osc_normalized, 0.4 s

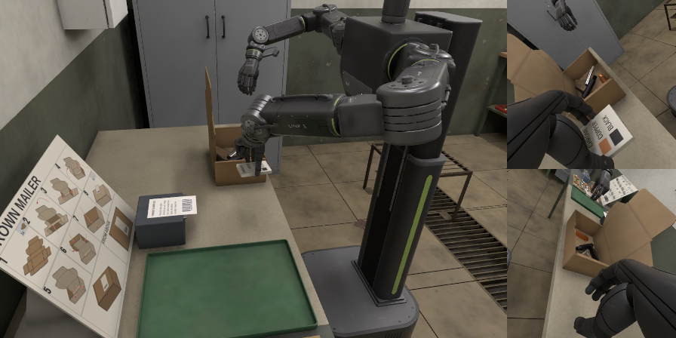R 364 -379 961, 0 1 -100, 50 86 0, 32, tips 12 17 104, 18 62 105, 4 61 105, -11 62 102, -24 63 92. L 453 155 937, 0 1 -100, -9 100 1, 50, tips 13 -7 105, 20 -69 105, 5 -69 105, -9 -35 48, -18 -34 43. Base. Camera 607 941 1398, -16 -85 -51, -98 18 2

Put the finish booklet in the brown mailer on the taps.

[0.000, 0.000, 0.000, 0.000, 0.000, 0.000, 0.23, 0.000, 0.000, 0.000, 0.000, 0.000, 0.000, 0.000, 0.000, 0.000, 0.000, 0.000, 0.000, 0.000, 0.000, 0.000, 0.045, -0.542, -0.007, 0.000, 0.000, 0.000, 0.13, 0.000, 0.000, 0.000, 0.000, 0.000, 0.000, 0.000, 0.000, 0.000, 0.000, 0.000, 0.000, 0.000, 0.000, 0.000, 0.000, 0.000, 0.000]
